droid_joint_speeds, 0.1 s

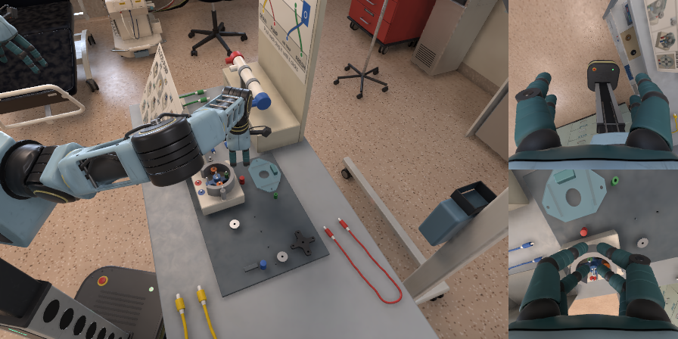R joints 13 117 -35 102 -65 66 -20, 349 -533 156, 0 1 -100, -97 -25 0, 11, tips 19 -14 130, 19 13 130, -19 13 130, -19 -13 130. L joints 105 35 -72 94 -75 115 -26, 445 139 356, 0 0 -100, 0 -100 0, 112, tips 19 66 131, 19 -66 131, -19 -66 131, -19 66 131. Torso joints 736. Base. Camera -233 -677 848, 62 10 -78, 16 -99 0

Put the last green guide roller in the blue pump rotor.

[-0.13, -0.08, -0.23, -0.38, 0.15, -0.21, 0.82, 0.84, 0.000, 0.000, 0.000, 0.000, 0.000, 0.000, 0.000, 0.000, 0.000, 0.000, 0.000, 0.000, 0.00, 0.01, 0.00, 0.01, 0.00, 0.00, 0.00, 0.00, 0.000, 0.000, 0.000, 0.000, 0.000, 0.000, 0.000, 0.000, 0.000, 0.000, 0.000, 0.000, 0.000, 0.000, 0.000, 0.00]
